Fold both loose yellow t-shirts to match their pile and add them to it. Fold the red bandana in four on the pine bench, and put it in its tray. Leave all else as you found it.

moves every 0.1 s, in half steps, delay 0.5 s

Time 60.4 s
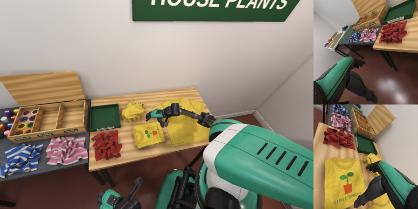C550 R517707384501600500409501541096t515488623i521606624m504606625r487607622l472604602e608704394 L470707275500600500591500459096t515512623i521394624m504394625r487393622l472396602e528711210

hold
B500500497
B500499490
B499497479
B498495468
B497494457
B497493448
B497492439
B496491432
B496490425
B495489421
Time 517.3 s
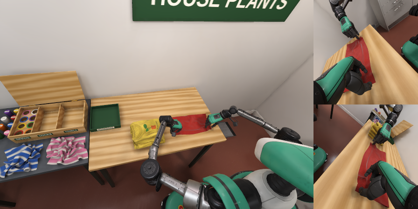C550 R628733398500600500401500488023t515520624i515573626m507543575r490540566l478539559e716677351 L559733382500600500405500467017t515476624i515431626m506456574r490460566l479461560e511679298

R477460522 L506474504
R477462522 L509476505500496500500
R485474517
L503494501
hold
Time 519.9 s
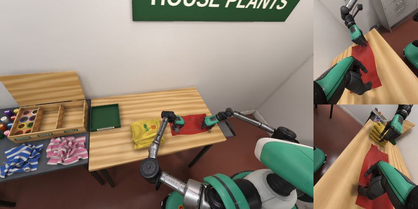C550 R621738395500600500401500488022t515521624i515573626m507543575r490540566l478539559e712679353 L560722383500600500407499464017t515476624i515431626m506456574r490460566l479461560e510675298

R507500501i500502500
R506500500t500496500i500504500
R507500501t500498500
R507500501t500496500i500505500
R509500501t500498500i499503500
R508500499t500495500i500504500
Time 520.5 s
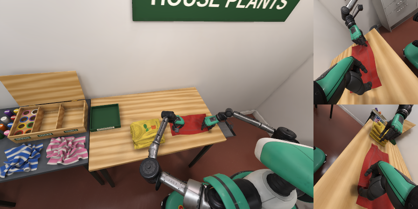C550 R622738395500600500401500488026t515518624i515575626m507543575r490540566l478539559e712679352 L560722383500600500407499464017t515476624i515431626m506456574r490460566l479461560e510675298

R506500500t500497500i500501500
R504500500t500493500i500503500
Rt500496500
R502500499
hold
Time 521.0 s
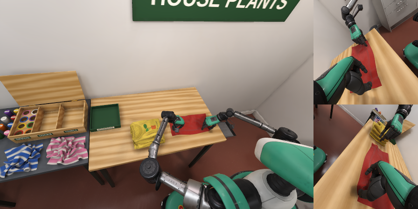C550 R624738395500600500401500488032t515515624i515581626m507543575r490540566l478539559e713679352 L560722383500600500407499464017t515476624i515431626m506456574r490460566l479461560e510675298

hold
Ri500501500
Rt501500500
hold
hold
hold
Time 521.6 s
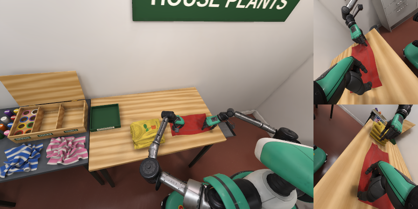C550 R624738395500600500401500488039t515509624i515584626m507543575r490540566l478539559e714679351 L560722383499600500407499464017t515476624i515431626m506456574r490460566l479461560e510675298

R501496502
R499490503
R500482504
R498476505
R499470507
R497466508
R497466508
R495470509t499502500i500498500
R496472510t500504500i501497500m500500499
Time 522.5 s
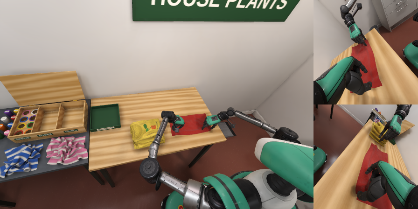C550 R624736396500600500401500488039t515509624i515584626m507543575r490540566l478539559e714678352 L560722383499600500407499464017t515476624i515431626m506456574r490460566l479461560e510675298

R494472513500498500500t500508500i501493500m500500497r500501498l500501498
R493472514t500503500i500497500m499500500r500501500l501500500
R489472515500498500500t500502500i500497500
R488470518500498500500t500507499i500492499m500500499r500500499l501500500
R489472520500496500500t500503500i500495500m500500501r500499501l500500501
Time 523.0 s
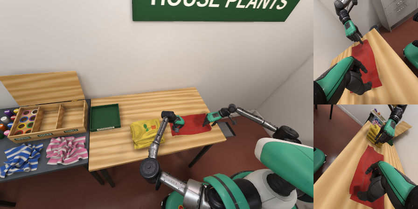C550 R623728398500600500401500488038t515510624i515584626m507543575r490540566l478539559e713676353 L560722383499600500407499464017t515476624i515431626m506456574r490460566l479461560e510675298

R487470520t500504500
R487472520500498500500t500503500i500497500m500500501r500500501l500500501
R490482513t500501500i499500500
R496492506
hold
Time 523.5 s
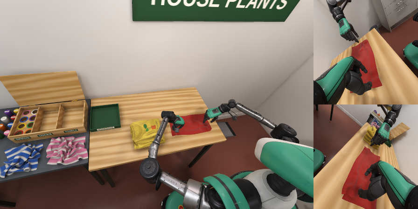C550 R621721402500600500401500486027t515518624i515575625m506543573r490541565l479539559e710674355 L560722383499600500407499464017t515476624i515431626m506456574r490460566l479461560e510675298

Ri500501500
hold
B502501500
B508502500
L500500500 B516503500
B524503500
